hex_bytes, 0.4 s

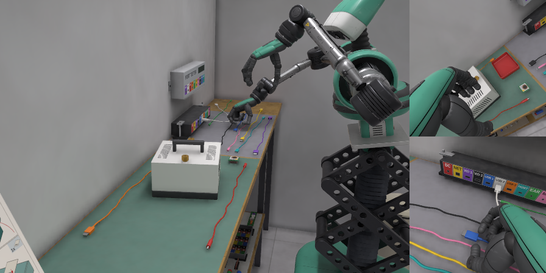R 157 516 1783, -11 89 -44, -97 0 25, 11, tips 17 29 107, 17 65 108, 7 43 74, -10 40 66, -21 40 59. L 181 231 1286, 0 100 0, 97 0 -26, 61, tips 15 -9 125, 21 -85 126, 4 -85 125, -12 -86 122, -27 -87 110. Base. Camera 538, 0 30 95, 100 -1 0

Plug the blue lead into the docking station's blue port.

7CA89D8F080D7FF7E4E288008008008008008008008008008008008008008008008008008008008008005E0800800800800800800800800800800800800800800800800800800
